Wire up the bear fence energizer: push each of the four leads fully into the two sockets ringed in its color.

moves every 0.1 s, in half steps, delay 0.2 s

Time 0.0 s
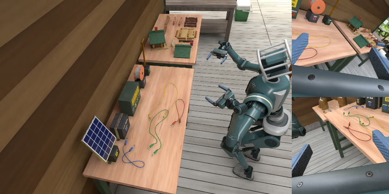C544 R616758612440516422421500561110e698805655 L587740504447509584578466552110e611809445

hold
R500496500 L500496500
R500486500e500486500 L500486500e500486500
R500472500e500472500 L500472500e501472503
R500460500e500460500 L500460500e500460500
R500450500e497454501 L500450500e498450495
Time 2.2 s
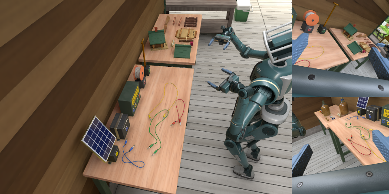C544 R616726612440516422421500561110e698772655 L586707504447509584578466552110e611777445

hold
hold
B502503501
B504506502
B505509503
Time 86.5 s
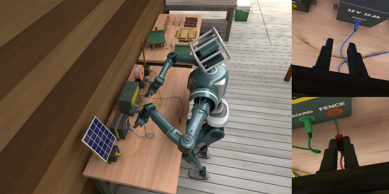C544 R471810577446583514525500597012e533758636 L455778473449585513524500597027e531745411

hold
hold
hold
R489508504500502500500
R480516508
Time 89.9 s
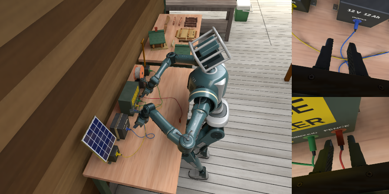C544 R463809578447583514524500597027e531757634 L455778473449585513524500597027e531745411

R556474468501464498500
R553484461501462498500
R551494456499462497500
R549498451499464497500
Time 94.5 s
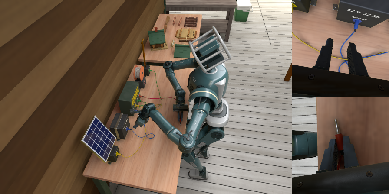C544 R537821512496586448400500508012e523765613 L455778473449585513524500597027e531745411

hold
R492482503500508500500
R488456510500514500500e495472506
R488432521500524500500
R481422533500532500500
R473438551500538500500
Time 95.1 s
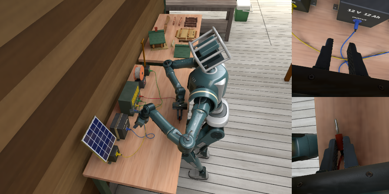C544 R535814513492586449401500515012e523762614 L455778473449585513524500597027e531745411

R466460568500538500500
R461480583500538500500
R455492591500538500500
R454500593500538500500
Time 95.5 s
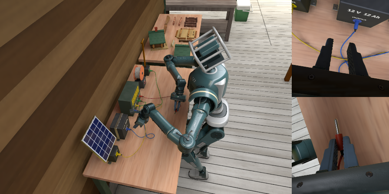C544 R528802526478585453409500542012e525756623 L455778473449585513524500597027e531745411

R455500596502538501500e556488577
R455500596502540501500e558484573
R455500596500540500500
R457500597500538500500
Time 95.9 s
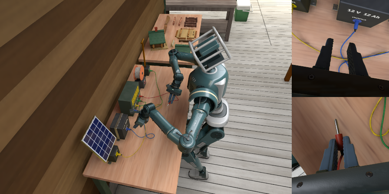C544 R519802547465585461425500567012e537755641 L455778473449585513524500597027e531745411

R456500599500538500500
R456502599500538500500
R454500598500538500500
R456500599500538500500e553486528
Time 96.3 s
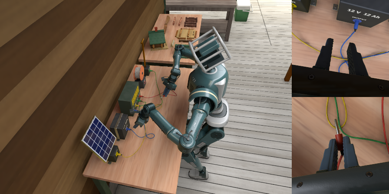C544 R509802569456585473448500586012e551753655 L455778473449585513524500597027e531745411

R456500599500538500500e549484527
R456500599500538500500
R458500599500540500500
R458500598502540501500
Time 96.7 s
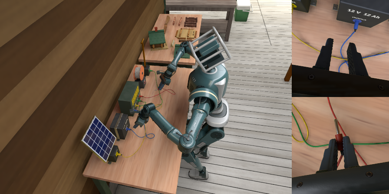C544 R499802590450586486475501597012e564750662 L455778473449585513524500597027e531745411

R458502598502538501500
R458508589500538500500
R460512576500538500500
R466518550502530501500e483502494
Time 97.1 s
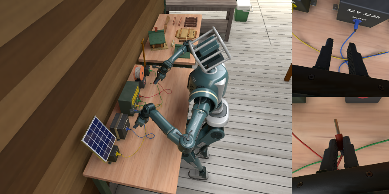C544 R490803612448586502504500600012e570750664 L455778473449585513524500597027e531745411

R476520526502522501500
R487512509500512500500
hold
hold
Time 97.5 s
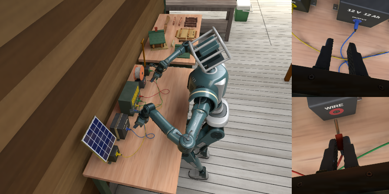C544 R484807621450585513525500597012e568750663 L455778473449585513524500597027e531745411

hold
R493514501
R487526505
R482528505
R482520505
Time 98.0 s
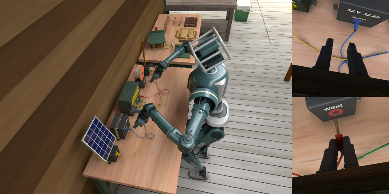C544 R483808621450586513525500597012e567751663 L455778473449585513524500597027e531745411

R485512504
R485504504
R485500504
R482498505
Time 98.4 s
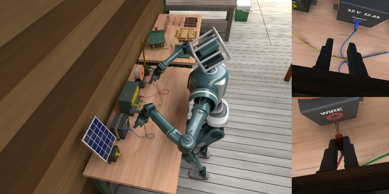C544 R480813623450586513525500597012e565753662 L455778473449585513524500597027e531745411

R474498507501500503500
R469500509
R472500506
R472500506
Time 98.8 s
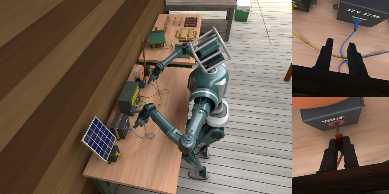C544 R476813623450586513525500597012e562754661 L455778473449585513524500597027e531745411

R467500508
R470500507
R481500506
R489500504
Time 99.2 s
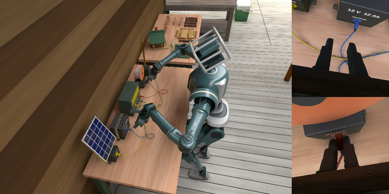C544 R472813624451586513525500597012e560754659 L455778473449585513524500597027e531745411

R499500502
R505500498
R505500498
R505500498
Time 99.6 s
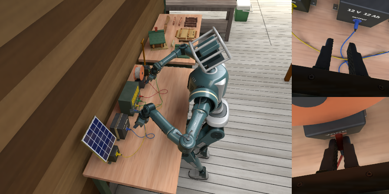C544 R472813624451586513525500597012e560754660 L455778473449585513524500597027e531745411

hold
hold
R505500498500500500515
hold
hold
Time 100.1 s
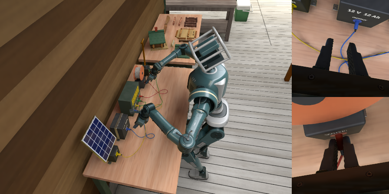C544 R472813624450586513525500597012e560754660 L455778473449585513524500597027e531745411

hold
R504492500e504488504
R513478497
R526466493
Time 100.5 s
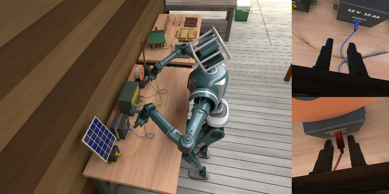C544 R473813624450586513525500597027e561754660 L455778473449585513524500597027e531745411

R546456489
R559454485
R567460482501498503500
R562468484
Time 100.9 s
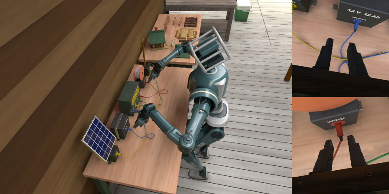C544 R480804622449585513525500597027e564750662 L455778473449585513524500597027e531745411

R546476487500500500500
R529486492
hold
hold
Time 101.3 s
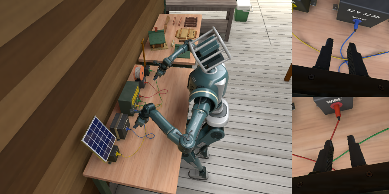C544 R492798619448584513524500597027e573748665 L455778473449585513524500597027e531745411

hold
hold
hold
hold
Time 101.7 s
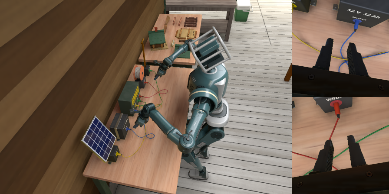C544 R493797619448585513525500597027e573748665 L455778473449585513524500597027e531745411

hold
hold
hold
hold
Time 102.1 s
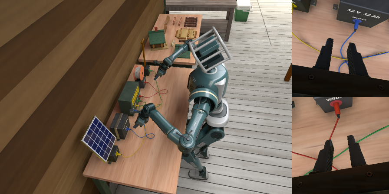C544 R493797619448585513525500597027e573748665 L455778473449585513524500597027e531745411

hold
hold
hold
hold
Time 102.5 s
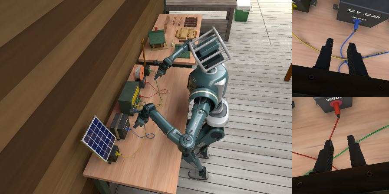C544 R493797619448585513525500597027e573748665 L455778473449585513524500597027e531745411

done
